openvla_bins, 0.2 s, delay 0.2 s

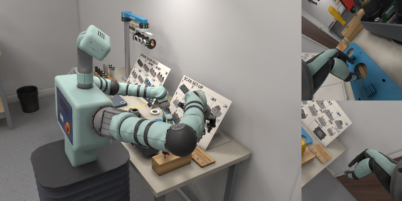R 236 130 1208, -1 89 45, 81 -25 52, 8, tips 12 25 105, 13 53 106, 6 37 62. L 96 157 1659, 0 90 43, -50 -37 78, 21, tips 13 -16 105, 13 -63 105, 5 -37 62. Base. Camera 1746, 1 -89 -46

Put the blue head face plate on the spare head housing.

128 128 128 128 128 128 24 128 128 128 128 128 128 128 128 128 128 129 129 128 128 128 131 128 128 128 128 128 128 128 128 128 128 128 128
